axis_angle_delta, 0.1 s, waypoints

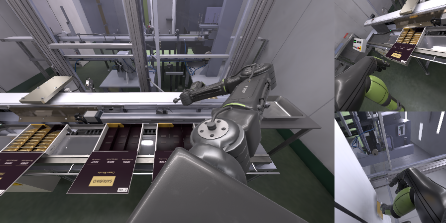R 232 -721 178, -38 -70 -61, 49 -71 51, 30, tips 15 15 125, 15 78 125, 6 43 75, -10 40 66, -21 39 60. L 449 252 360, 0 0 -100, -100 0 0, 96, tips 15 12 123, 21 -106 124, 4 -106 125, -13 -107 122, -28 -104 102. Base. Head -56 45. Camera 66 -69 622, 40 -59 -71, -83 -56 0

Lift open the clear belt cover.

right position: 0.3 -0.5 2.9; rotation: 0.53 0.82 -0.20 7.6; gripper: 3.0; thumb: 0.0 0.1 0.0; index: 0.0 0.0 0.0; middle: 0.0 0.0 0.0; ring: 0.0 0.1 0.0; little: 0.0 0.0 0.0
left position: 0.0 0.1 0.0; rotation: -0.88 -0.48 0.02 0.1
base: 0.0 0.0 0.0
head: 0.2 0.0
